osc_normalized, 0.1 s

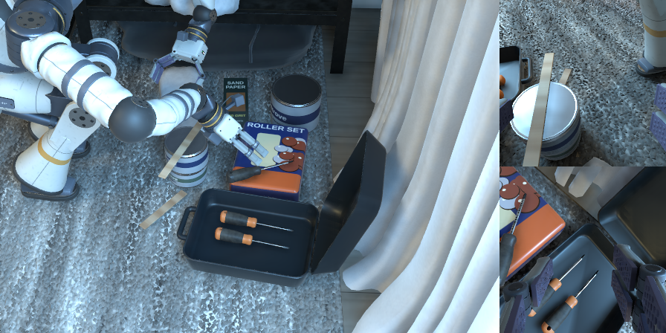R 582 -165 272, 61 6 -79, 54 -77 35, 57. L 356 99 251, -34 -80 -50, -91 41 -3, 120. Camera 607 -1344 1471, -2 68 -73, 100 3 1

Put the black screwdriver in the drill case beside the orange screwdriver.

[-0.100, 0.069, -0.073, 0.090, 0.040, -0.052, 0.00, 0.000, 0.000, 0.000, 0.000, 0.000, 0.000, -1.00]
